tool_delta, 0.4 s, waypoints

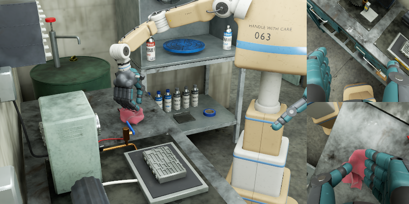R -108 740 1526, 21 98 -1, -65 13 -75, 33, tips 0 -29 179, 43 29 183, 14 29 183, -14 29 183, -43 29 183. L 479 589 948, -41 82 -40, -87 -21 45, 156, tips 0 97 180, 43 -93 183, 14 -93 183, -14 -93 183, -43 -93 183. Camera 837, -1 44 90, 100 2 0

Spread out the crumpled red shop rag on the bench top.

R507532507494491446505t500495501i500501500m500501500r500501500l500501500 L500500500
